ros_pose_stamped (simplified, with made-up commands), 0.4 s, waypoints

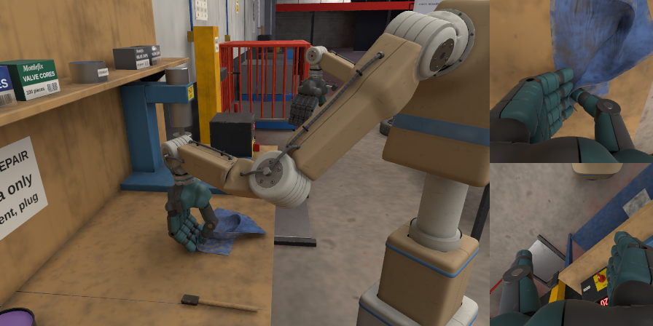R 662 -242 228, 0 0 -100, 0 100 0, 156, tips 0 -96 181, 43 93 184, 14 93 184, -14 93 184, -43 93 184. L 456 494 36, -9 -9 -99, -77 -63 13, 0, tips 0 12 181, 43 -7 184, 14 -7 184, -14 -7 184, -43 -7 183. Camera -265 893 596, 72 -58 -38, -63 -78 -1
right_pose: {position: {x: 0.6617, y: -0.2415, z: 0.2279}, orientation: {x: 0.000, y: -1.000, z: 0.001, w: 0.001}}
right_gripper: {position: 0.1564}
right_thumb: {thumb_x: 0.0000, thumb_y: -0.0958, thumb_z: 0.1806}
right_index: {index_x: 0.0427, index_y: 0.0929, index_z: 0.1837}
right_middle: {middle_x: 0.0142, middle_y: 0.0929, middle_z: 0.1837}
right_ring: {ring_x: -0.0142, ring_y: 0.0929, ring_z: 0.1837}
right_little: {little_x: -0.0427, little_y: 0.0929, little_z: 0.1837}
left_pose: {position: {x: 0.4559, y: 0.4939, z: 0.0358}, orientation: {x: 0.901, y: -0.428, z: -0.023, w: 0.062}}
left_gripper: {position: 0.0000}
left_thumb: {thumb_x: 0.0000, thumb_y: 0.0118, thumb_z: 0.1807}
left_index: {index_x: 0.0427, index_y: -0.0071, index_z: 0.1835}
left_middle: {middle_x: 0.0142, middle_y: -0.0072, middle_z: 0.1836}
left_ring: {ring_x: -0.0142, ring_y: -0.0071, ring_z: 0.1835}
left_little: {little_x: -0.0427, little_y: -0.0070, little_z: 0.1835}

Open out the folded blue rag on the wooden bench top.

right_pose: {position: {x: 0.6613, y: -0.2413, z: 0.2283}, orientation: {x: 0.000, y: -1.000, z: 0.001, w: 0.001}}
left_pose: {position: {x: 0.3797, y: 0.5056, z: 0.0978}, orientation: {x: 0.919, y: -0.391, z: 0.019, w: -0.039}}
left_thumb: {thumb_x: 0.0000, thumb_y: -0.0165, thumb_z: 0.1661}
left_index: {index_x: 0.0427, index_y: 0.0034, index_z: 0.1786}
left_middle: {middle_x: 0.0142, middle_y: 0.0034, middle_z: 0.1787}
left_ring: {ring_x: -0.0142, ring_y: 0.0034, ring_z: 0.1786}
left_little: {little_x: -0.0427, little_y: 0.0035, little_z: 0.1786}
